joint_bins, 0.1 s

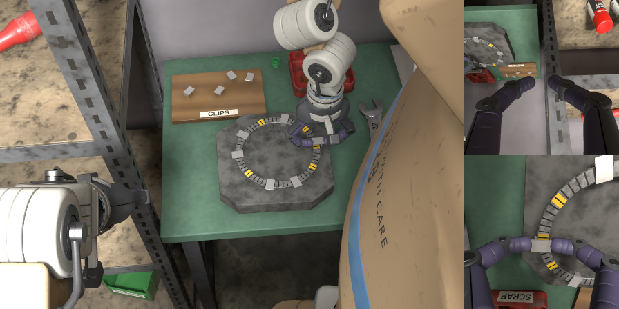R joints 56 60 -101 135 -71 -40 143, 167 -323 49, 0 0 -100, 96 28 0, 18, tips 0 -18 129, 0 16 130. L joints 92 14 -83 93 -63 -1 5, 420 -32 290, 15 -54 -83, 97 26 0, 14, tips 0 15 146, 0 -15 147. Torso joints 642. Base. Camera 168 264 896, 15 -53 -83, -98 -19 -6

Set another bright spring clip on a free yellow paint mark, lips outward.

128 128 128 128 128 128 128 6 128 128 128 128 128 128 128 128 128 128 128 128 128 29 128 128 128 128 128 128 128 128 128 128
